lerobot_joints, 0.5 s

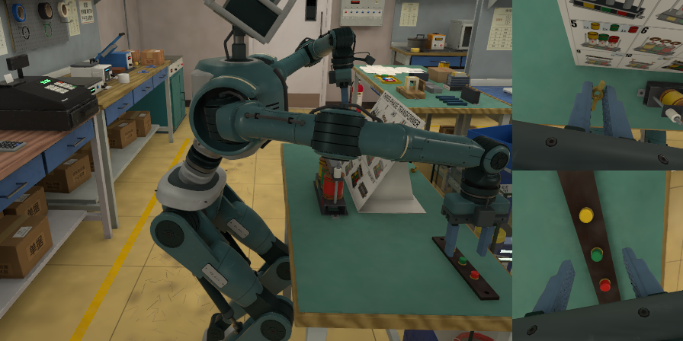R joints 100 40 -112 67 -77 79 -78, 574 -316 41, 0 0 -100, 98 21 0, 57. L joints 113 65 -83 133 109 -101 70, 324 232 204, 14 0 -99, 0 -100 0, 14. Torso joints 250. Base. Camera 279 -1149 525, -16 91 -37, 98 17 0
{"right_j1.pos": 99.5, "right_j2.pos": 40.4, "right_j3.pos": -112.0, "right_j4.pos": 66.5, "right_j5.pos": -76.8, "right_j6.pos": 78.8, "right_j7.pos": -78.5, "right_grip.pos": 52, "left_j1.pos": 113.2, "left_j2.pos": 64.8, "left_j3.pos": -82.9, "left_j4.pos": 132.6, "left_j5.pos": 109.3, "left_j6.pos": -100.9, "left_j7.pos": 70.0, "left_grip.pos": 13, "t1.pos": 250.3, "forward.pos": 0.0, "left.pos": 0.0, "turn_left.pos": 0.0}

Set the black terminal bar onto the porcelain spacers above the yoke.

{"right_j1.pos": 96.6, "right_j2.pos": 40.0, "right_j3.pos": -112.2, "right_j4.pos": 65.9, "right_j5.pos": -77.8, "right_j6.pos": 76.0, "right_j7.pos": -78.5, "right_grip.pos": 52, "left_j1.pos": 113.2, "left_j2.pos": 64.8, "left_j3.pos": -82.9, "left_j4.pos": 132.6, "left_j5.pos": 109.3, "left_j6.pos": -100.9, "left_j7.pos": 70.0, "left_grip.pos": 7, "t1.pos": 250.3, "forward.pos": 0.0, "left.pos": 0.0, "turn_left.pos": 0.0}
